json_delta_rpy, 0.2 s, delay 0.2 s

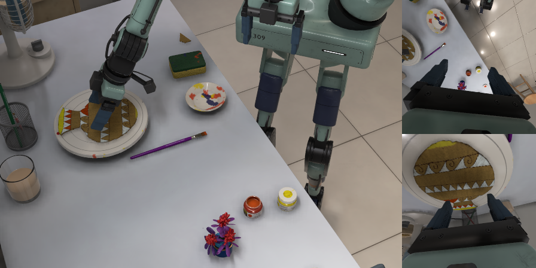R 478 -411 837, 25 -42 -87, 86 51 0, 82. L 363 -12 1076, 0 0 -100, 0 100 0, 94. Camera 1338 224 1910, -61 -26 -75, -35 94 -3

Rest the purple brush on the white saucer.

{"right": {"position": {"x": -4.3, "y": 44.7, "z": -4.8}, "rotation": {"roll": 5.2, "pitch": 3.8, "yaw": 2.8}}}
